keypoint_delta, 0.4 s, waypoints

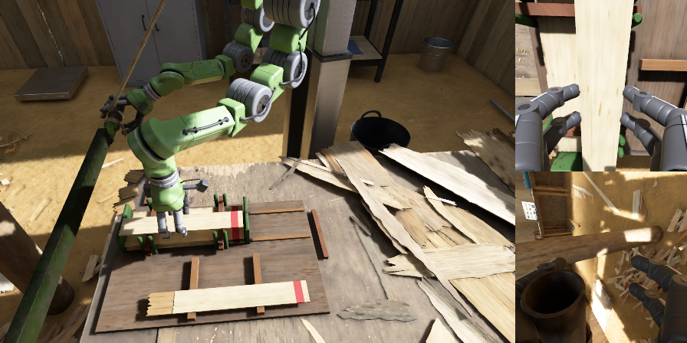R -493 620 901, -82 50 -30, 47 87 17, 72, tips 18 -46 146, 18 42 146, -18 42 146, -18 -45 146. L -201 625 474, -1 100 1, 8 1 -100, 46, tips 18 31 146, 18 -31 146, -18 -31 146, -18 31 146. Base. Camera 1438, 0 69 72, 100 0 0

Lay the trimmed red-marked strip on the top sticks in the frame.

R500506501502505501498497499t500502500i500500500m500501500r500502500 L500529500499500515501501485t500494499i500510498m500509498r500491498 B500500500
